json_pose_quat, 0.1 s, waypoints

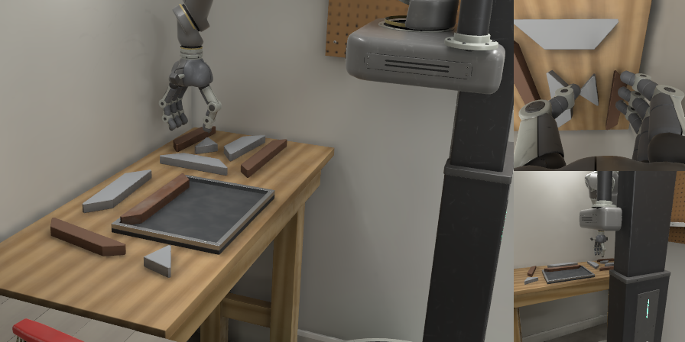R 660 -213 89, -1 0 -100, 100 -9 -1, 67, tips 0 -46 176, 30 44 178, 0 44 178, -30 44 178. Camera -153 1428 639, 33 -88 -35, -93 -36 3
{"arm": {"position": [0.660, -0.213, 0.089], "rotation": [0.002, -0.737, -0.676, 0.003], "gripper": 0.067, "thumb": [0.000, -0.046, 0.176], "index": [0.030, 0.044, 0.178], "middle": [0.000, 0.044, 0.178], "ring": [-0.030, 0.044, 0.178]}}

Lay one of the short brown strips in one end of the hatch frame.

{"arm": {"position": [0.683, -0.300, 0.079], "rotation": [-0.001, -0.740, -0.673, -0.001], "gripper": 0.068, "middle": [0.000, 0.045, 0.178], "ring": [-0.030, 0.045, 0.178]}}
